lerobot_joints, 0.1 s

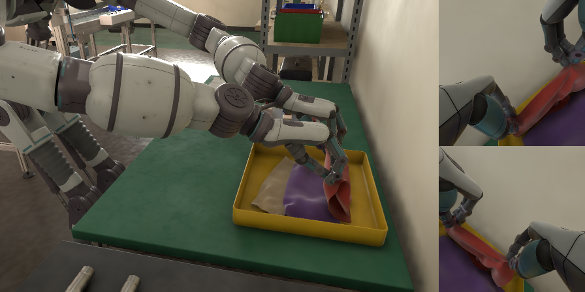R joints 94 59 -88 87 -160 24 -116, 913 -386 904, 45 0 -89, 88 16 45, 0, tips 21 67 148, 32 80 154, 6 67 151. L joints 90 4 -83 66 4 -56 74, 941 -198 880, 46 -1 -89, -88 16 -45, 0, tips 21 -47 154, 30 -63 155, 6 -60 154. Torso joints 470. Base. Camera 840 -1034 1303, -20 86 -47, 97 23 0
{"right_j1.pos": 93.9, "right_j2.pos": 58.5, "right_j3.pos": -88.0, "right_j4.pos": 86.5, "right_j5.pos": -160.3, "right_j6.pos": 23.9, "right_j7.pos": -115.8, "right_grip.pos": 0, "right_thumb_x.pos": 21.3, "right_thumb_y.pos": 67.5, "right_thumb_z.pos": 148.2, "right_index_x.pos": 32.2, "right_index_y.pos": 80.2, "right_index_z.pos": 154.0, "right_middle_x.pos": 6.2, "right_middle_y.pos": 66.7, "right_middle_z.pos": 151.0, "left_j1.pos": 90.0, "left_j2.pos": 4.3, "left_j3.pos": -82.9, "left_j4.pos": 66.2, "left_j5.pos": 3.8, "left_j6.pos": -56.5, "left_j7.pos": 74.0, "left_grip.pos": 0, "left_thumb_x.pos": 21.0, "left_thumb_y.pos": -47.0, "left_thumb_z.pos": 154.1, "left_index_x.pos": 29.8, "left_index_y.pos": -63.2, "left_index_z.pos": 155.1, "left_middle_x.pos": 6.0, "left_middle_y.pos": -60.1, "left_middle_z.pos": 154.3, "t1.pos": 469.6, "forward.pos": 0.0, "left.pos": 0.0, "turn_left.pos": 0.0}

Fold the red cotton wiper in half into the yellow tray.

{"right_j1.pos": 93.9, "right_j2.pos": 58.5, "right_j3.pos": -88.0, "right_j4.pos": 86.5, "right_j5.pos": -160.2, "right_j6.pos": 23.8, "right_j7.pos": -115.8, "right_grip.pos": 0, "right_thumb_x.pos": 26.3, "right_thumb_y.pos": 90.3, "right_thumb_z.pos": 135.2, "right_index_x.pos": 29.7, "right_index_y.pos": 58.6, "right_index_z.pos": 145.7, "right_middle_x.pos": 6.6, "right_middle_y.pos": 64.0, "right_middle_z.pos": 148.8, "left_j1.pos": 90.0, "left_j2.pos": 4.3, "left_j3.pos": -82.9, "left_j4.pos": 66.2, "left_j5.pos": 3.9, "left_j6.pos": -56.5, "left_j7.pos": 74.0, "left_grip.pos": 0, "left_thumb_x.pos": 23.8, "left_thumb_y.pos": -75.0, "left_thumb_z.pos": 143.7, "left_index_x.pos": 28.6, "left_index_y.pos": -44.5, "left_index_z.pos": 147.5, "left_middle_x.pos": 6.1, "left_middle_y.pos": -52.0, "left_middle_z.pos": 150.7, "t1.pos": 469.6, "forward.pos": 0.0, "left.pos": 0.0, "turn_left.pos": 0.0}
